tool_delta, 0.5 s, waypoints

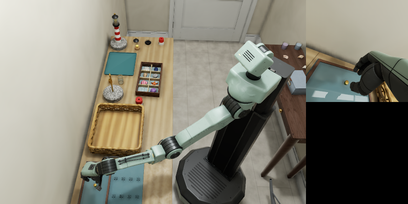R -340 1403 558, -1 100 0, -93 -1 37, 35, tips 19 29 148, 30 83 150, 8 83 150, -13 48 80. Base. Camera 1522, 0 79 62, 100 0 0

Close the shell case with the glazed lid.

R503500523501500500501t500499500i500500500m500500500r500500500 B500500500
